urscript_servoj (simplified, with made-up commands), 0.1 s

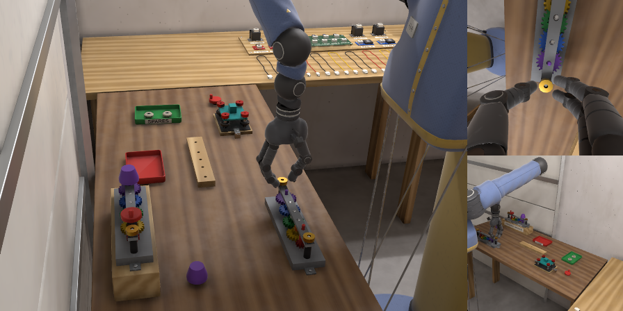R joints 111 7 -125 127 -53 -1 -162, 502 44 98, 0 -1 -100, 100 9 0, 29, tips 0 -26 177, 15 25 178, -15 25 178. Torso joints 794. Base. Camera 884 1310 915, -17 -85 -50, -98 18 2
servoj([1.9331, 0.1228, -2.1806, 2.2223, -0.9223, -0.0240, -2.8227])
rq_move(206)
set_thumb([0.000, -0.026, 0.177])
set_index([0.015, 0.025, 0.178])
set_middle([-0.015, 0.025, 0.178])
set_torso([0.794])
set_base([0.000, 0.000, 0.0000])

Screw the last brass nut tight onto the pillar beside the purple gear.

servoj([1.9289, 0.1212, -2.1904, 2.2254, -0.9110, -0.0419, -2.7876])
rq_move(223)
set_thumb([0.000, -0.020, 0.177])
set_index([0.015, 0.020, 0.178])
set_middle([-0.015, 0.020, 0.178])
set_torso([0.796])
set_base([0.000, 0.000, 0.0001])
